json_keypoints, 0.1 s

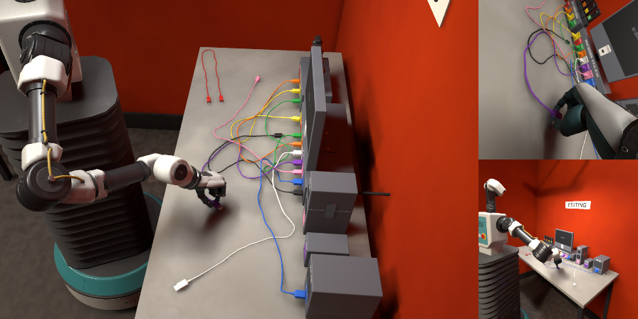R 362 -420 32, 11 -24 -97, 89 45 -1, 5, tips 15 33 124, 17 61 125, 7 45 63, -10 42 57, -22 42 51. Base. Camera 188 -1216 1089, 21 65 -73, 95 -31 0
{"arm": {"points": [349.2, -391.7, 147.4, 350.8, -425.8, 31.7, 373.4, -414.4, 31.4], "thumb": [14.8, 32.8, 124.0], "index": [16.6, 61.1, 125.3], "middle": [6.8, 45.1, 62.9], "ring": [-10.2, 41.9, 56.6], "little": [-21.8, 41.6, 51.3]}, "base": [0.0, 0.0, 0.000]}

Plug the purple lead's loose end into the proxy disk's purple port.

{"arm": {"points": [356.8, -395.9, 144.9, 368.8, -427.2, 29.2, 384.3, -414.6, 29.2], "thumb": [16.8, 49.5, 118.9], "index": [18.6, 45.1, 119.3], "middle": [6.8, 45.1, 62.8], "ring": [-10.6, 42.0, 56.6], "little": [-21.4, 41.5, 51.3]}, "base": [-0.2, 0.0, 0.000]}
